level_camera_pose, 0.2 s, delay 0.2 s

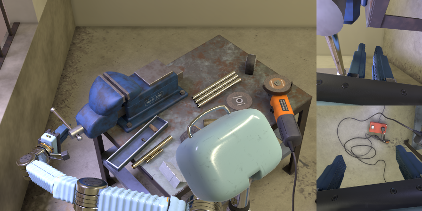R 470 1141 955, 0 100 0, -65 0 76, 94. L -425 1449 1310, 44 15 89, -12 99 -10, 18. Camera 1916, -4 72 70, 100 6 0
R618785489500600500435500576094 L394862577544515589488599490018

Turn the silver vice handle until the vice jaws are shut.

R617785489 L393858578543514589488599490000
